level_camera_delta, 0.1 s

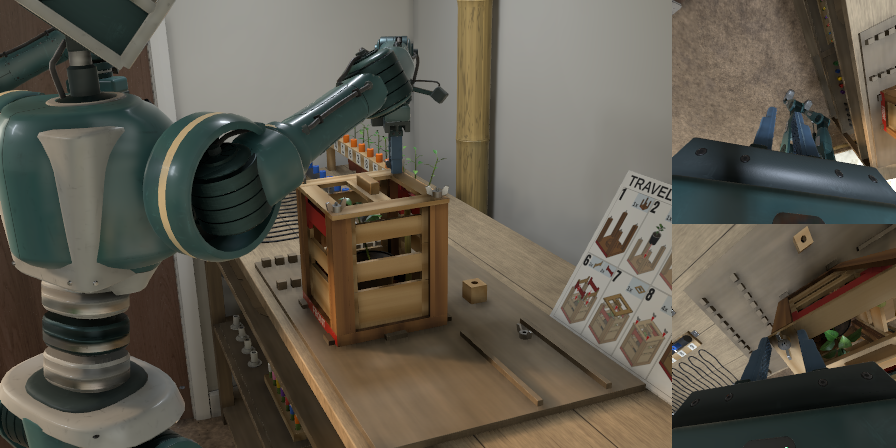R 98 370 1389, 0 100 0, 1 0 -100, 39. L -470 309 1442, 0 100 -1, 94 0 -34, 22. Base. Camera 638, -1 33 94, 100 4 0

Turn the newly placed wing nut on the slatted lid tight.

R509500496500499500500 L500500500 B500500500
